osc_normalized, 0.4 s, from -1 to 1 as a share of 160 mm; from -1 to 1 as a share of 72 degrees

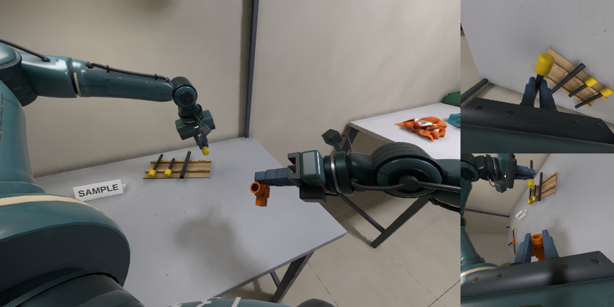R 365 84 199, 2 87 -50, 55 -43 -72, 22. L 502 342 136, 31 2 -95, -68 70 -21, 10. Base. Camera 108 39 449, 73 36 -58, 44 -90 0

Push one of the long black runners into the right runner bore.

[0.000, 0.000, 0.000, 0.000, 0.000, 0.000, 1.00, -0.049, -0.295, 0.275, -0.247, 0.026, 0.401, 1.00, 0.000, 0.000, 0.000]
